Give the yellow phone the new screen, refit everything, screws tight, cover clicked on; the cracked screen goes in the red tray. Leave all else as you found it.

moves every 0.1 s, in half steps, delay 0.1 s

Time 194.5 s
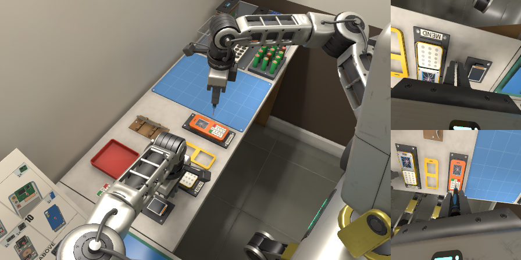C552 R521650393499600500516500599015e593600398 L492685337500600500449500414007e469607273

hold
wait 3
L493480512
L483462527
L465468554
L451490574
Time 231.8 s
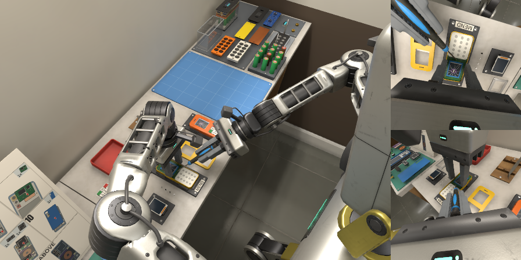C552 R509674358421555472467500594015e617629404 L493682354514599493449501414041e476612288

R495502503
R495500503
R495500503
hold
hold
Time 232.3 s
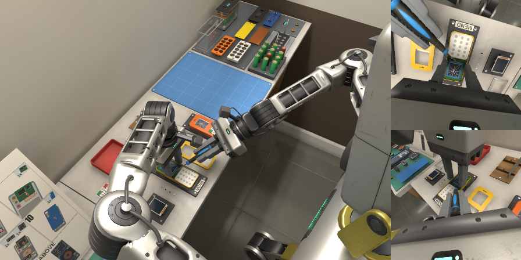C552 R508674359421554472466500594015e616629404 L493682354513599493449501414041e476612288

hold
hold
R500498500
R500496500
R500494500
R500494500
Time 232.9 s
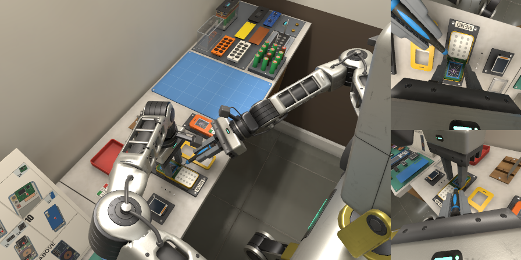C552 R508674359421554472467500594015e616628404 L493682354513599493449501414041e476612288

R500494500
R500494500
hold
hold
hold
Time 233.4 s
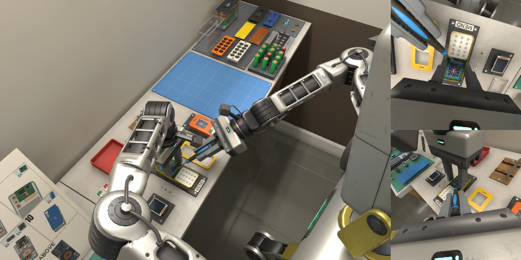C552 R508672359421554472467500594015e616628404 L493682354513599493449501414041e476612288

R498496499
hold
R500494500
R500494500
R500494500
R500496500
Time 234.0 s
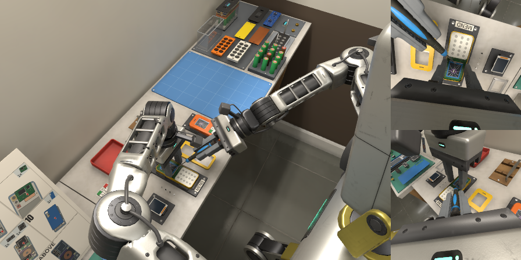C552 R508671359421554472467500594015e616627404 L493682354513599493449501414041e476612288

hold
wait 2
R500498500
R500496500
R500494500
R500494500
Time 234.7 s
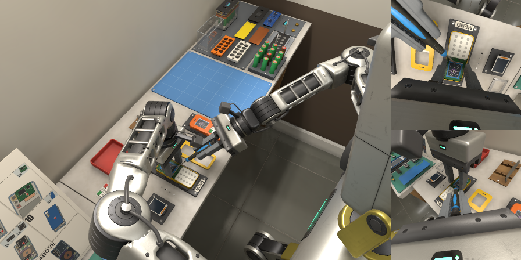C552 R508670359421554472467500594015e616626404 L493682354513599493449501414041e476612288

R499494502
R499494502
hold
hold
hold
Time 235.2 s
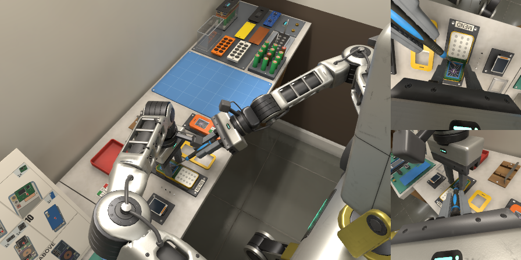C552 R508669359421554472467500594015e616626404 L493682354513599493449501414041e476612288

R500498500
R500496500
R500494500
R500494500
R500496500
R500496500
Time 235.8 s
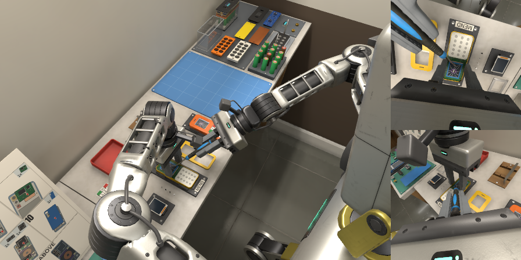C552 R508668359421554472467500594015e616625404 L493682354513599493449501414041e476612288

hold
R500498500
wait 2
R501506498
R504510498
R504514498
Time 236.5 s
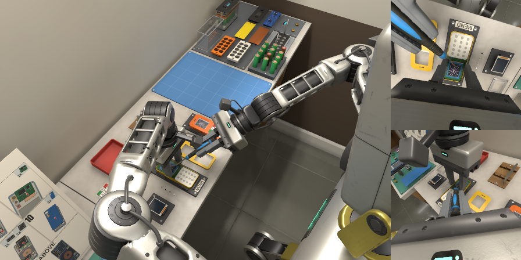C552 R508668359421554472467500594015e616626404 L493682354513599493449501414041e476612288

R504514498
R504514498
R504512498
R502512497
R502512497
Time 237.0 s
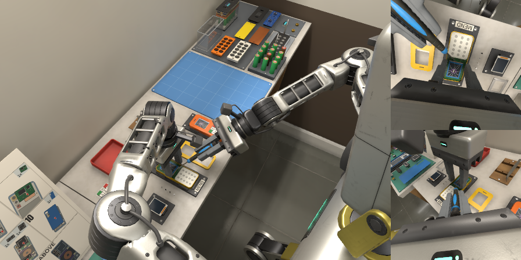C552 R509672359421554472467500594015e617628404 L493682354513599493449501414041e476612288

hold
hold
hold
R500504500
R500508500
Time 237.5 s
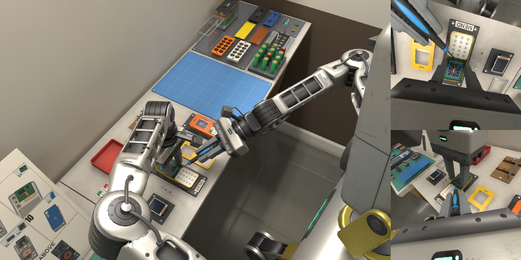C552 R509673358421554472467500594015e617629404 L493682354513599493449501414041e476612288

R499506502
R495502503
hold
R496500502e494494501
R496500502e494494501
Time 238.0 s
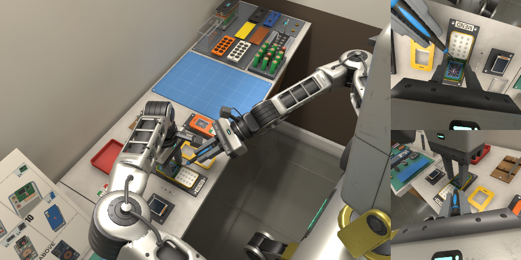C552 R508674359421554472467500594015e616629404 L493682354513599493449501414041e476612288

R495500503e494494501
hold
hold
hold
hold
R500498500
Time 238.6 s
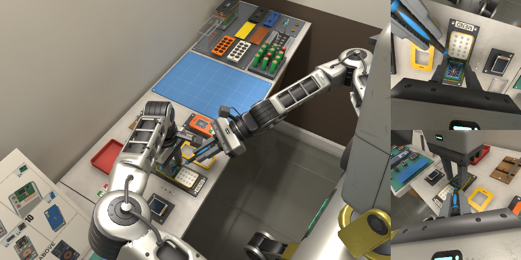C552 R508674359421554472467500594015e615628404 L493682354513599493449501414041e476612288

R500496500
R500494500
R500494500
R500494500
R499494502
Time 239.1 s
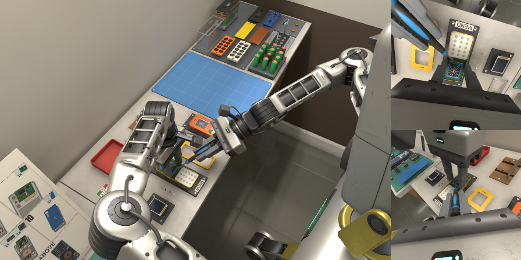C552 R508673359421554472467500594015e615628404 L493682354513599493449501414041e476612288

hold
R500498500
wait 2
R500498500
R500496500
R500494500
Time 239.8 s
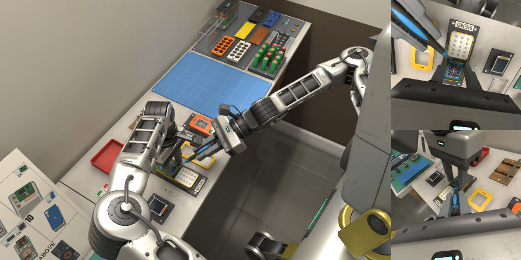C552 R508672359421554472467500594015e615627404 L493682354513599493449501414041e476612288

R500494500
R500494500
R500496500
R500496500
R500498500
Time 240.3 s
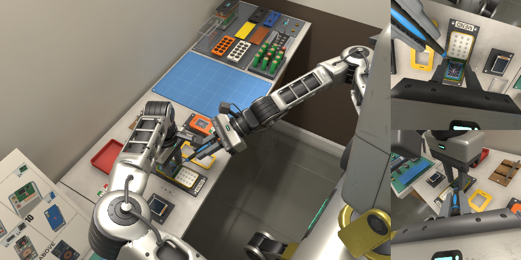C552 R508671359421554472467500594015e616626404 L493682354513599493449501414041e476612288

hold
hold
R501504498
R504506498
R505508497
R505508497
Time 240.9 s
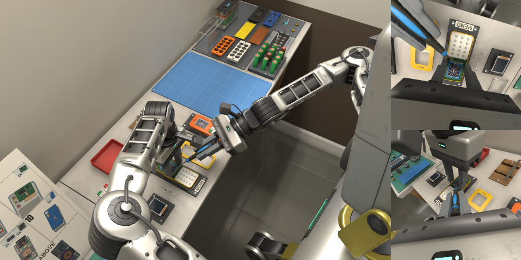C552 R508672359421554472467500594015e616627404 L493682354513599493449501414041e476612288

R505508497
R505506497
R504504498
hold
hold
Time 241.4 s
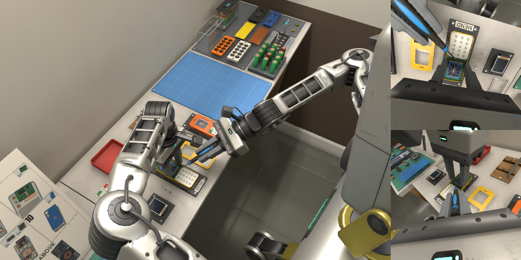C552 R510673358421554472467500594015e617628404 L493682354513599493449501414041e476612288

R500504500
R499508502
R496506502
R495502503
R495500503
R496500502
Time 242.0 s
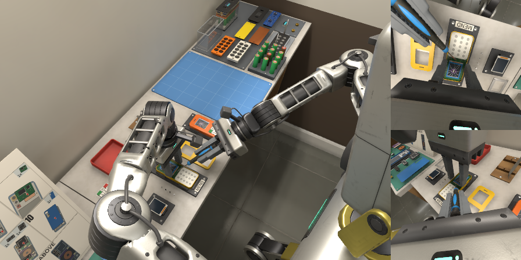C552 R509674359421554472467500594015e616629404 L493682354513599493449501414041e476612288

R496500502
R496500502
R496500502
hold
hold
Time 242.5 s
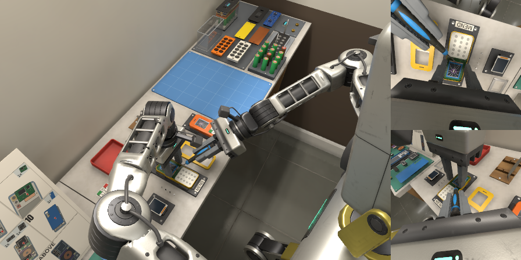C552 R508674359421554472467500594015e615629404 L493682354513599493449501414041e476612288

hold
R500498500
R500496500
R500494500
R500494500
R500494500
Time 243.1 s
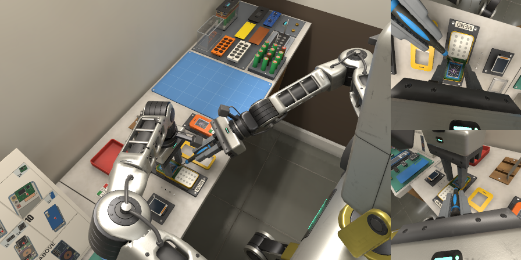C552 R508673359421554472467500594015e615628404 L493682354513599493449501414041e476612288

R500494500
hold
R500498500
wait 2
R500498500
hold
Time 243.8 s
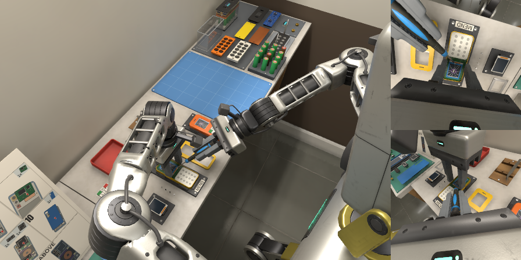C552 R508672359421554472467500594015e615628404 L493682354513599493449501414041e476612288

R500498500
hold
hold
R499498502
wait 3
L499504502
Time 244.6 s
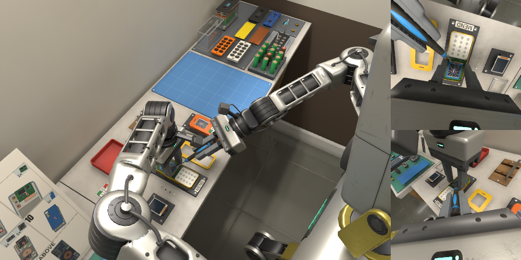C552 R508672359421554472467500594015e615627404 L493682354513599493449501414041e476612288

L496506502
L496506502
L499506502
hold
hold
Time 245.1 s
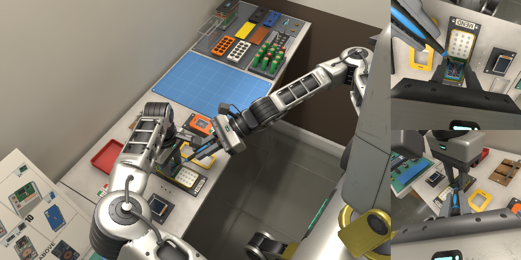C552 R508672359421554472467500594015e615627404 L492684355514599493449501414041e476613289

hold
L500500500499500502497
hold
L500500500500500500497
hold
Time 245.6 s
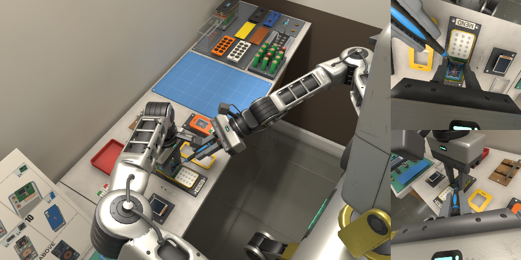C552 R508672359421554472467500594015e615627404 L492684355513599492449500414035e477613289

L500500500500500500497
hold
hold
hold
L500498500500500500509
hold
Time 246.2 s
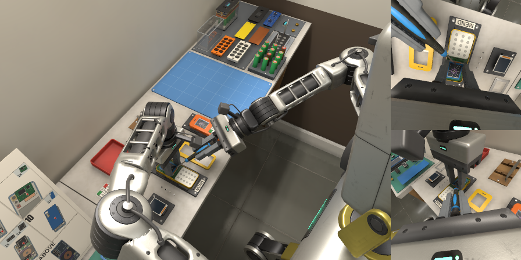C552 R508672359421554472467500594015e615627404 L492684355513599492449500414034e477613289

L500500500
hold
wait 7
L500500500500500500497
hold
L500500500500500500497
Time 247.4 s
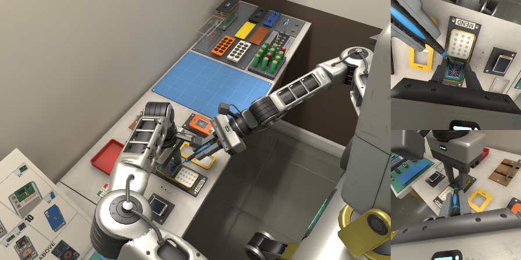C552 R508672359421554472467500594015e615627404 L492684355513599492449500414038e477613289

hold
L500500500500500500497
hold
hold
hold
L500500500500500500509
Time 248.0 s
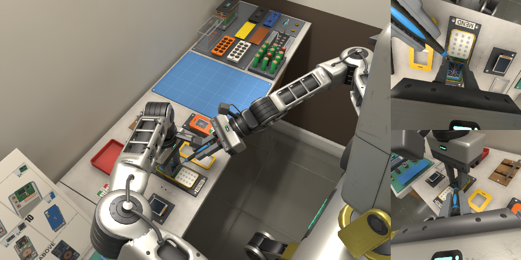C552 R508672359421554472467500594015e615627404 L492684355513599492449500414032e477613289

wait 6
L500502500
hold
hold
hold
L500500500500500500497
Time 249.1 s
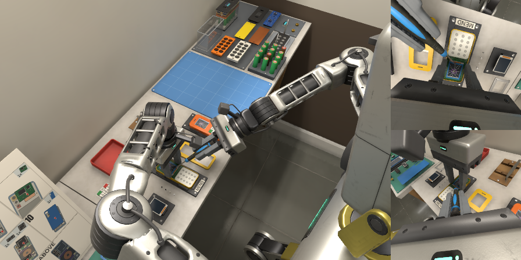C552 R508672359421554472467500594015e615627404 L492684355513599492449500414041e477613289

hold
L500500500500500500497
hold
L500500500500500500497
hold
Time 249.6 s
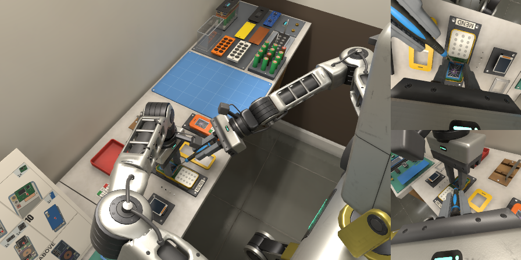C552 R508672359421554472467500594015e615627404 L492684355513599492449500414032e477613289

hold
hold
L500500500500500500509
hold
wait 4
R505500497
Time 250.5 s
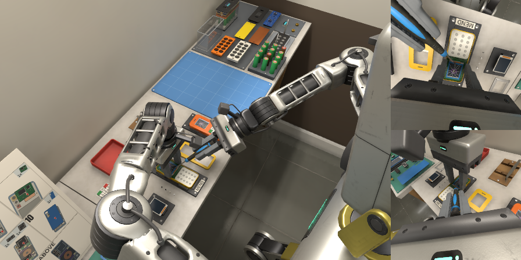C552 R508672359421554472467500594015e615627404 L492684355513599492449500414041e477613289

R511502493
R511508493
R507510495
R502510497
R501508498
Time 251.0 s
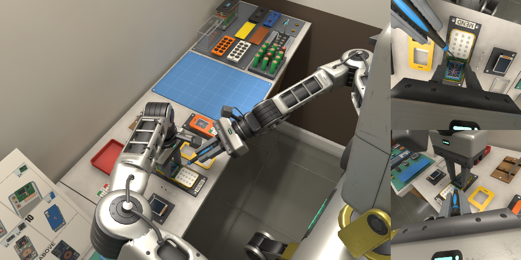C552 R509673358421554472467500594015e617629404 L492684355513599492449500414041e477613289

hold
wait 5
R500502500
hold
hold
hold
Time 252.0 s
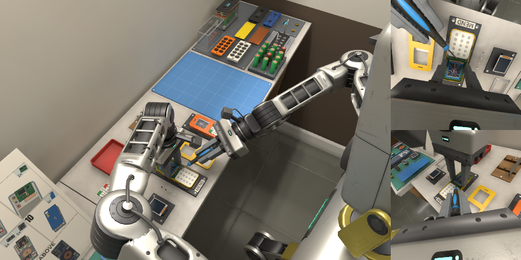C552 R509674358421554472467500594015e617630404 L492684355513599492449500414041e477613289

hold
hold
hold
R500502500
hold
R500502500498500499500
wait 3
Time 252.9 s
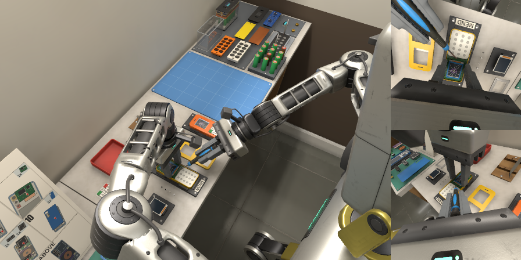C552 R509675358421554472467501594015e617630404 L492684355513599492449500414041e477613289

hold
hold
hold
R501502498
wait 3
R499500502
R496500502
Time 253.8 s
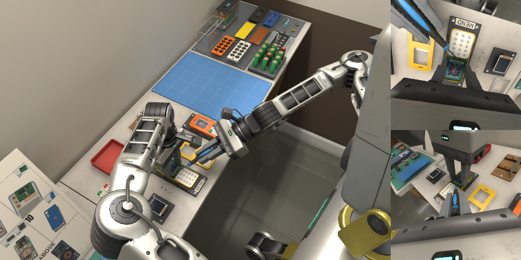C552 R510675358421554472467501594015e617630404 L492684355513599492449500414041e477613289

R496500502
R496500502
R495500503e496494502
Re494494501
R497500500
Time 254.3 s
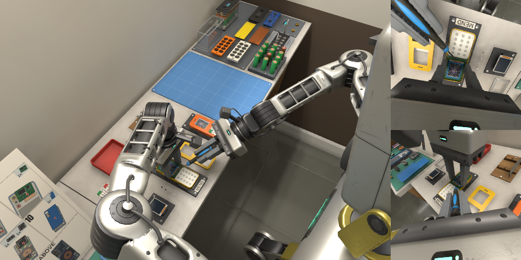C552 R509675359421554472467501594015e616629404 L492684355513599492449500414041e477613289

hold
R499500502
hold
hold
R499498502
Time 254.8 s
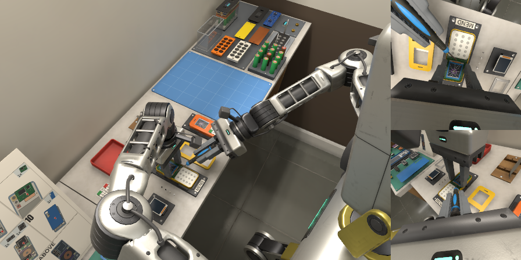C552 R508675359421555471466501594015e615629404 L492684355513599492449500414041e477613289

R499494502
R499492502
R499494502
R499494502
R499494502
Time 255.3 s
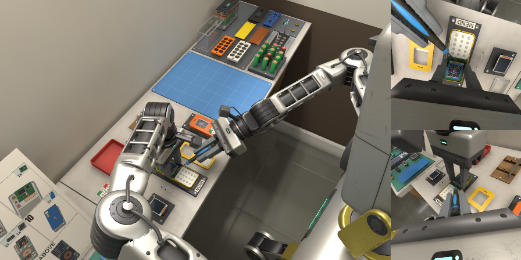C552 R508673359421555472466501594015e615628404 L492684355513599492449500414041e477613289

hold
hold
hold
L501498498498500499500
L501496498
L503498500500502497500
